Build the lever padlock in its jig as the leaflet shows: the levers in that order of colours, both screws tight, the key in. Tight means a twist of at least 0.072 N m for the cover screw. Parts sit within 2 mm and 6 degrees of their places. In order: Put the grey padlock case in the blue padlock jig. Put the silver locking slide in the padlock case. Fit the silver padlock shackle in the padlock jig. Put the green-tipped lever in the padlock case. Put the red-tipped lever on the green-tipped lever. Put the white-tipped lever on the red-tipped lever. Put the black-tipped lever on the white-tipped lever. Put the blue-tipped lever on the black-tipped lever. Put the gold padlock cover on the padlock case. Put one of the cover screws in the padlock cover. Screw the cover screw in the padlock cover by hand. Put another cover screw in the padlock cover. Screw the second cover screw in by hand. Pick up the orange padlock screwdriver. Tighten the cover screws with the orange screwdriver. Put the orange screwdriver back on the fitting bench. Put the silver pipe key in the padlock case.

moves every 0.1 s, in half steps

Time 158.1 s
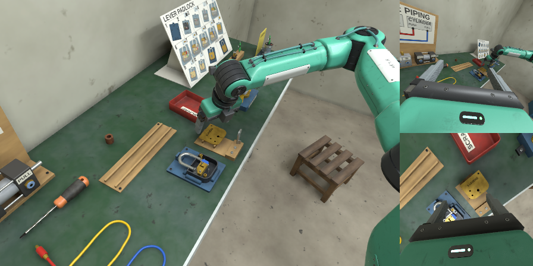C545 R520642407485596524582499557095e615578419 L478588268479506597596486522110e525663181

R513498555503424508500
R510530545505436508500e561520484
R509560533505452508500e537516489
R506568518503472506500e514508495
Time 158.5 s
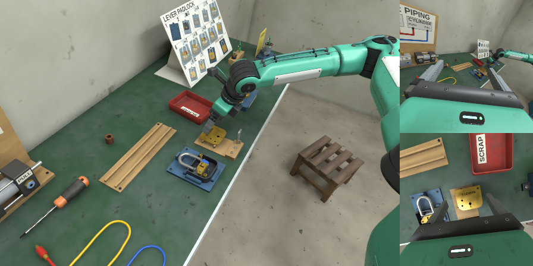C545 R522650416471594517552500585095e629582416 L478588268479506597596486522110e524664181

R502554504502490502500e496500500
R502534498
R502518498
R502506498
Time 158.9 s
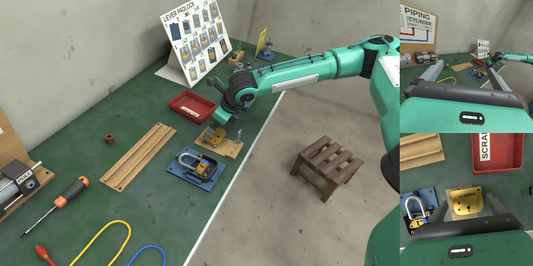C545 R522657416471594517551500586095e628582416 L478588268479506597596486522110e524664181

hold
hold
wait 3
R502508498
R502520500
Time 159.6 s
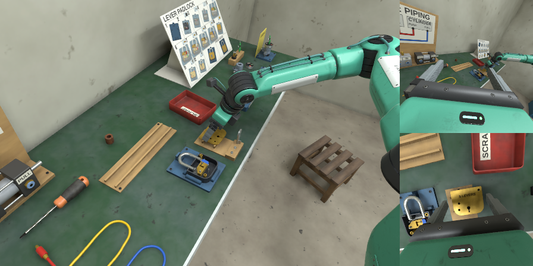C545 R522658416471594517551500586095e628582416 L478588268479506597596486522110e524664181

R502522500
R502512498
R500504498
hold
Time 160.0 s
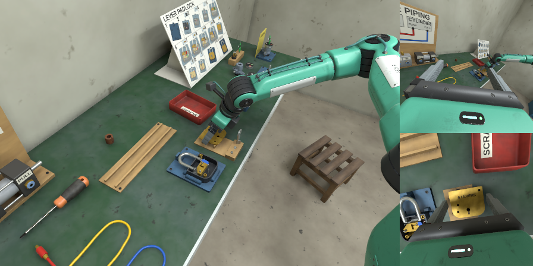C545 R522661416471594517551500586095e627582417 L478588268479506597596486522110e524664181

hold
R502496498500498500460
R502496498500498500460
R502498498500500502460
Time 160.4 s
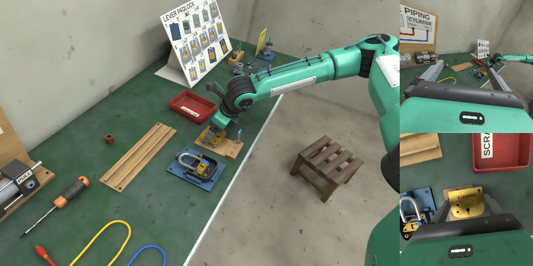C545 R522661416471594517550500587083e627582417 L478588268479506597596486522110e524664181

R502498498500500502490
R502498498500500500490
R502498498500500500490
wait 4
R502480498
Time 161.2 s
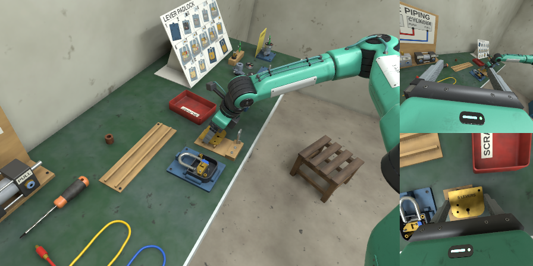C545 R522661416470594517550500587083e627582417 L478588268479506597596486522110e524664181

R499462494
R494446474
R489444449
R481458425
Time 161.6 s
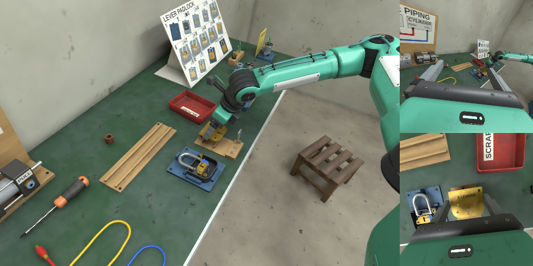C545 R521653411470594517550501587083e627582416 L478588269479506597596486522110e524664181

R478476410500498500500
R477492402
R477498402500498500500
R479504406
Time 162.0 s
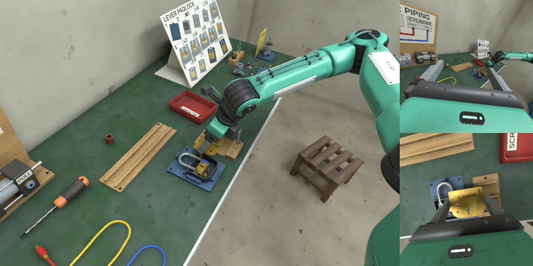C545 R516650392470594517549500587083e617580419 L478588268478506597596486522110e524664181

R480508413500498500500e426488507
R486514439e440488504
R493518465 Le498500500
R499518484e482500500
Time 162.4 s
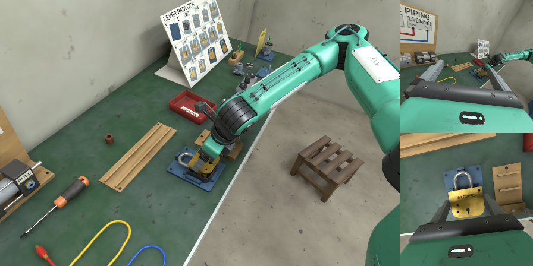C545 R513654379470594517548500587083e605578420 L478588268479506597596486522110e525663181

R501512494e492500501
Re496496500
hold
hold
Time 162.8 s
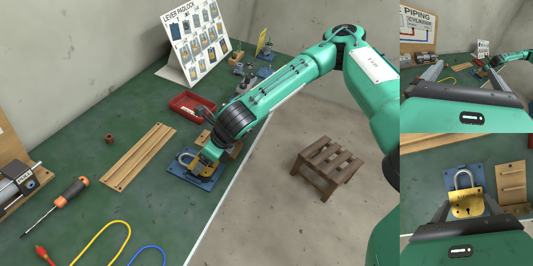C545 R513655379470594516548500588083e604578420 L478588268479506597596486522110e525663181

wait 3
R502498500
R500502500500498500500
R500504500500496500500
hold
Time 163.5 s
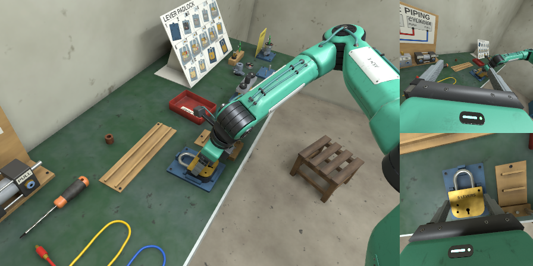C545 R512656379470594516547500588083e604578420 L478588268479506597596486522110e525663181

hold
R500498498
R500500498
R502502498
R502504498
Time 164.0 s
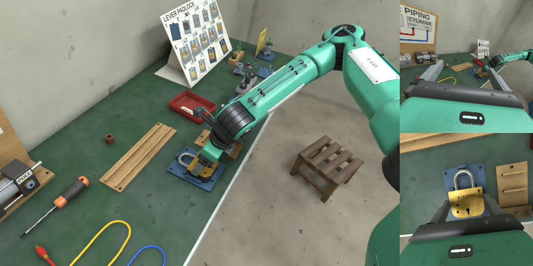C545 R512657379470594516547500588083e603579420 L478588268479506597596486522110e525663181

R502504498
R502502498
hold
hold
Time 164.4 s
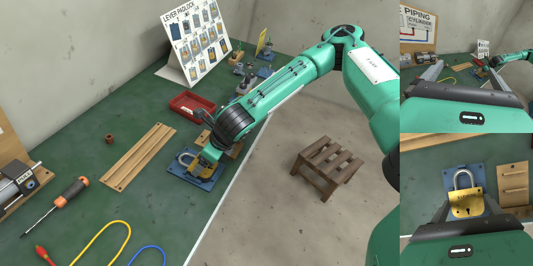C545 R512658379470594516547500588083e603579420 L478588268479506597596486522110e525663181

R502500498500500500510
R502500498500500500509
hold
hold
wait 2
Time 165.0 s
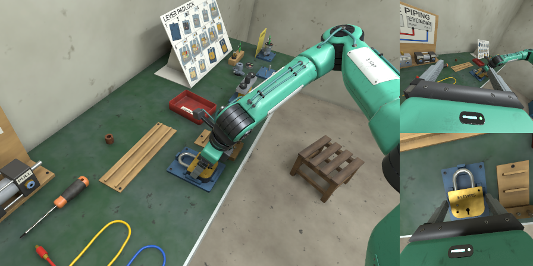C545 R512658379470594516547500588092e603579420 L478588268479506597596486522110e525663181

R504476500
R510454503498500498469
R538444521493502487500
R568446540488502477460
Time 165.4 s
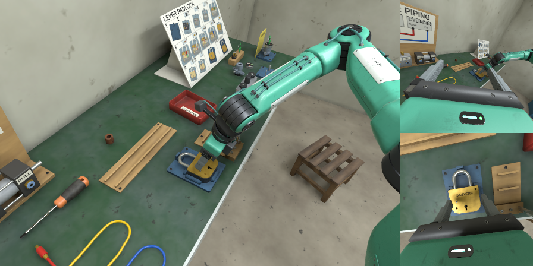C545 R515651381474595514547500588061e609578420 L478588268479506597596486522110e525663181

R589452554483500469460
R594466556483500467476
R581500549485500471500e557518487
R562534536488502479500e533514491
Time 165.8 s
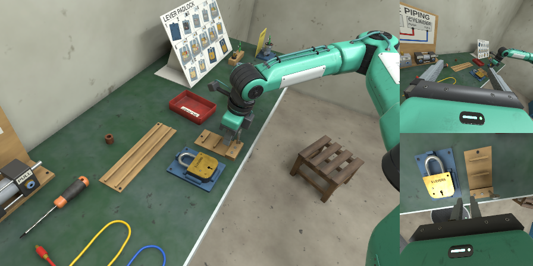C545 R533645392494600503547500588018e625581417 L478587268479506597596486522110e524664181

R534552519495502486500e510508495
R515550507499500494500
R504538500
R502520498
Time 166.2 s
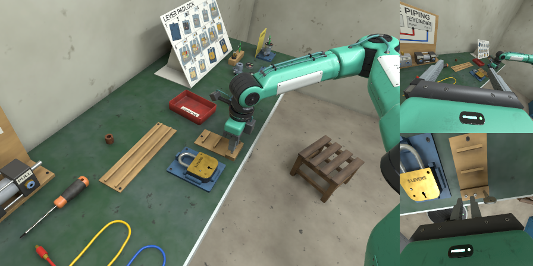C545 R537655395500600500548500588018e626582417 L478588268479506597596486522110e524664181

hold
R502500498
hold
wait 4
R500508496
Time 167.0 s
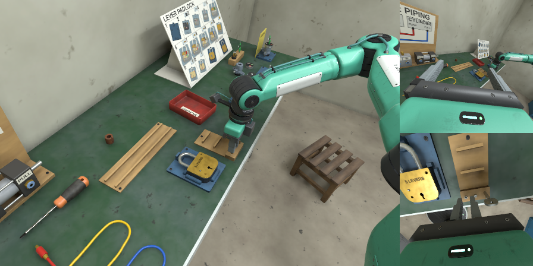C545 R537657395500600500548500588018e626582417 L478588268479506597596486522110e524664181

R500520496
R500520498
R502514498
R502506498498500500500
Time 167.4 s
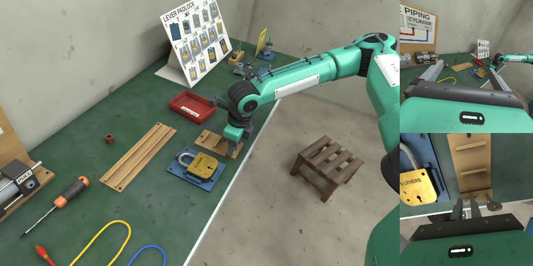C545 R537661395500600500548500588018e625582417 L478588268479506597596486522110e524664181

hold
R502498500500500500500
hold
R502496498500500500482
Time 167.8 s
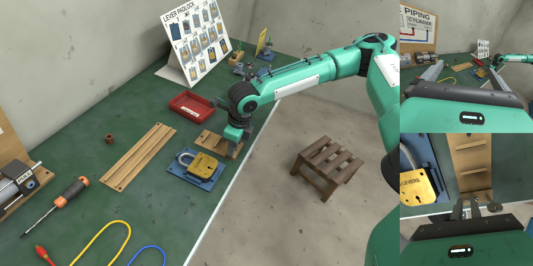C545 R537661395500600500548500588018e625582417 L478588268479506597596486522110e524664181

hold
R500498498
hold
hold
hold
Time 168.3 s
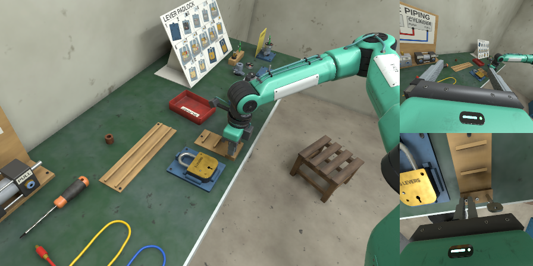C545 R537661395500600499548501588008e624581417 L478588268479506597596486522110e524664181

R502476498
R497454494502496500500
R484438477500484500500
R466436459500466500500
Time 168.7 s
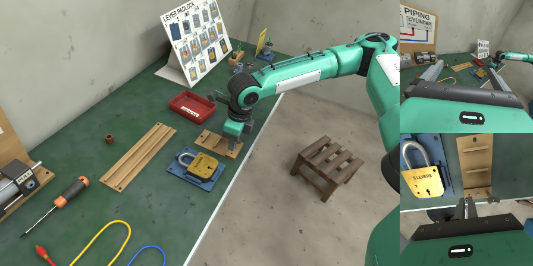C545 R535652392500600499541501591008e624581417 L478587268479506597596486522110e524664181

R444452439500448500500
R431476422500434500500e393474512
R428498414500428500500e380470509
R432508420500432500500e380472501
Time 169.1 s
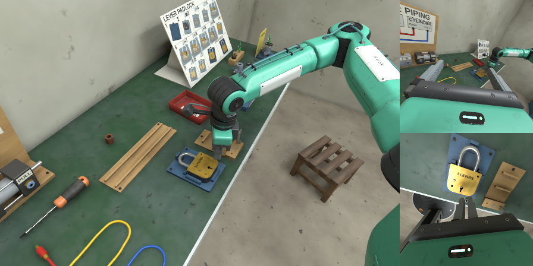C545 R521648377500600500494500600008e605576420 L478588268478506597596486522110e524663181

R450516440500450500500e409484498
R468520463498468502500e441490495
R486520481498484502500e470498497
R497514492
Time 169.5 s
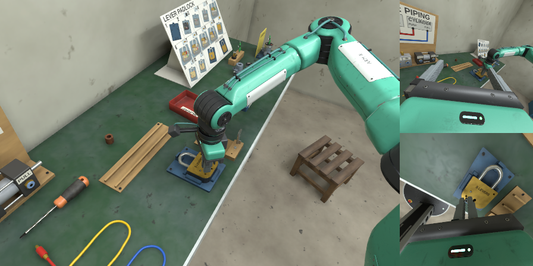C545 R515652370500600500474500597008e591574419 L478588268479506597596486522110e524664181

hold
hold
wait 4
R502500498
R502502498
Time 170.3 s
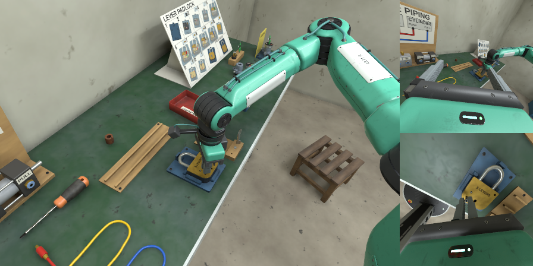C545 R515653370500600500474500597008e591574419 L478588268479506597596486522110e524664181

R502504498
R502504500
hold
hold
